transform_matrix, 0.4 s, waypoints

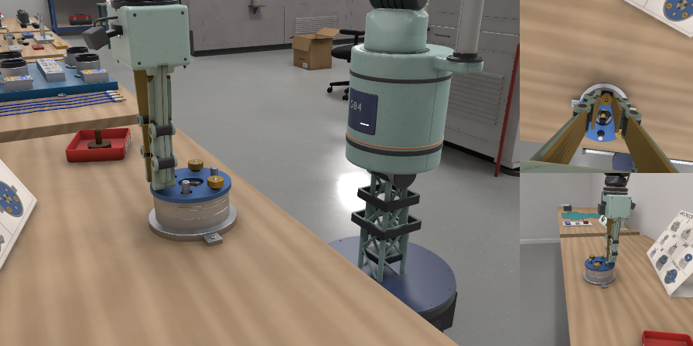R 876 426 948, 0 0 -100, -1 -100 0, 23. Camera 1084 1135 1231, -44 -82 -37, -88 48 -1
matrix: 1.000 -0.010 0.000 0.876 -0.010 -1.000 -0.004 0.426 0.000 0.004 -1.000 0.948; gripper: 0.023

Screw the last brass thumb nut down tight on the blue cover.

matrix: 0.789 -0.615 0.000 0.876 -0.615 -0.789 -0.004 0.426 0.002 0.003 -1.000 0.949; gripper: 0.016
